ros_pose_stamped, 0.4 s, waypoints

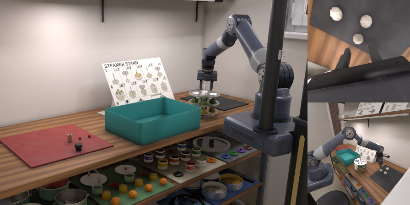R 687 -133 82, 14 -9 -99, -54 -84 -1, 46. Base. Camera -952 1121 543, 85 -47 -26, -48 -88 3
pose: {position: {x: 0.6868, y: -0.1335, z: 0.0817}, orientation: {x: 0.956, y: -0.282, z: 0.082, w: 0.021}}
gripper: {position: 0.0459}
base: {forward: 0.0000, left: 0.0000, turn_left: 0.000}

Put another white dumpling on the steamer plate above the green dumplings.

pose: {position: {x: 0.7006, y: -0.1433, z: 0.0664}, orientation: {x: 0.955, y: -0.282, z: 0.085, w: 0.021}}
base: {forward: 0.0000, left: -0.0001, turn_left: 0.000}
